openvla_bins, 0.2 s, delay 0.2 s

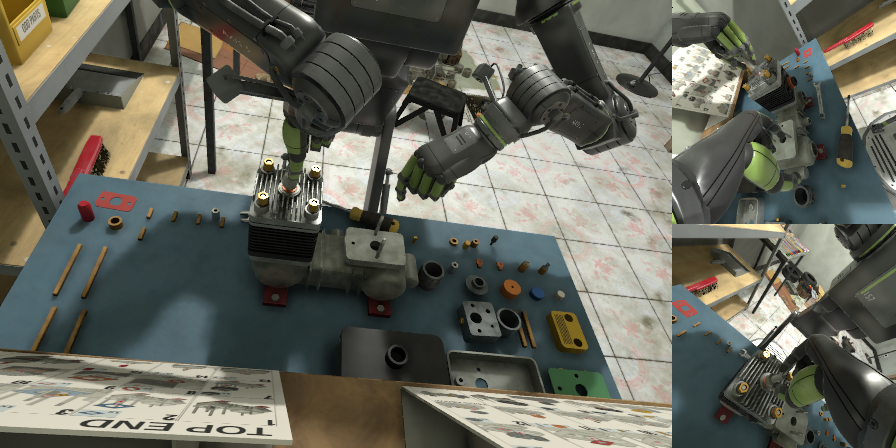R -59 -84 608, -18 65 74, -10 -76 64, 8, tips 15 31 124, 15 63 126, 6 43 74, -10 40 66, -22 39 60. L 144 -53 728, -18 64 75, 94 -12 32, 39, tips 15 -10 124, 15 -84 125, 7 -43 74, -10 -40 66, -21 -39 60. Base. Camera 662, 18 -65 -74

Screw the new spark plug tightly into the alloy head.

128 128 128 128 128 128 1 128 132 128 128 126 128 128 128 128 128 128 128 128 128 128 128 128 128 128 128 128 104 128 128 128 128 128 128 128 128 128 128 128 128 128 128 128 128 128 128
